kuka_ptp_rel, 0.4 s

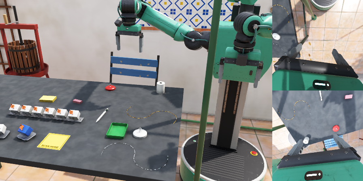R joints 17 114 -1 109 118 -98 17, 398 -526 279, 0 0 -100, 0 -100 0, 110. L joints 112 12 -93 73 110 -98 62, 626 -4 265, 0 0 -100, 0 100 0, 110. Torso joints 525. Camera 1555 -36 638, -84 -33 -43, -36 93 -1

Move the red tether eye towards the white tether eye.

R: PTP_REL {A1 1.40, A2 -1.30, A3 -1.76, A4 0.13, A5 -1.29, A6 -0.23, A7 -1.86}
R: GRIP(85.0)
L: PTP_REL {A1 0.02, A2 -0.04, A3 -0.01, A4 -0.05, A5 0.04, A6 -0.09, A7 -0.01}
